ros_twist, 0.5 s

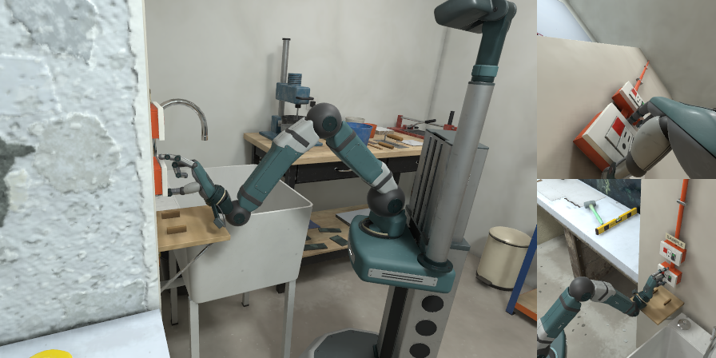R 675 265 151, 92 39 6, -5 -5 100, 55, tips 14 -2 124, 14 92 125, 7 44 64. Base. Camera 290 1027 437, 14 -93 -33, -98 -16 6

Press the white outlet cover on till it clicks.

twist: {linear: {x: -0.029, y: -0.023, z: -0.002}, angular: {x: -0.07, y: 0.07, z: -0.04}}
gripper: {position: 0.054}
thumb: {thumb_x: 0.000, thumb_y: 0.000, thumb_z: 0.000}
index: {index_x: 0.002, index_y: 0.001, index_z: 0.000}
middle: {middle_x: 0.000, middle_y: -0.001, middle_z: 0.014}
cmd_vel: {linear: {x: 0.000, y: 0.000}, angular: {z: 0.000}}
